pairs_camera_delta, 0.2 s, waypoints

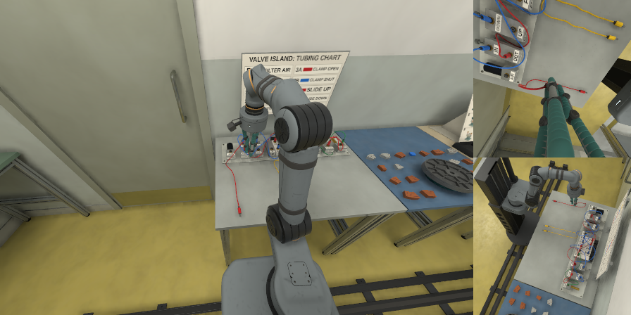R 59 -28 691, -1 68 73, 93 27 -24, 14. Base. Head -5 44. Camera 635, 0 -72 -69

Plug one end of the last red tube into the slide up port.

position x=+31 y=-53 z=+43 rotation rx=+17.5 ry=-0.7 rz=+2.8 grip=-14 | base forward=+0 left=-1 turn_left=+0.0
